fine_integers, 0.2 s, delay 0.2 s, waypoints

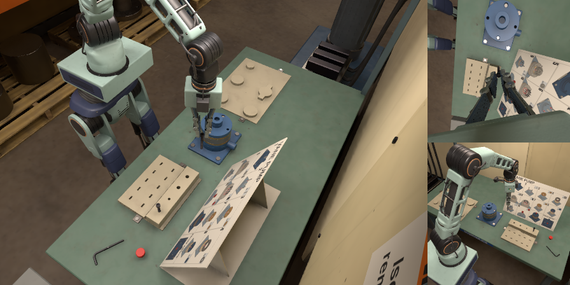R 492 -93 214, 0 -1 -100, 87 49 0, 12. Base. Camera 809 -616 924, -29 55 -78, 86 51 4
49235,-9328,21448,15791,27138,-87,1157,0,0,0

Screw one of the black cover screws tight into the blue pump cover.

49579,-2125,23448,11562,29239,-44,18,-59,2,-1
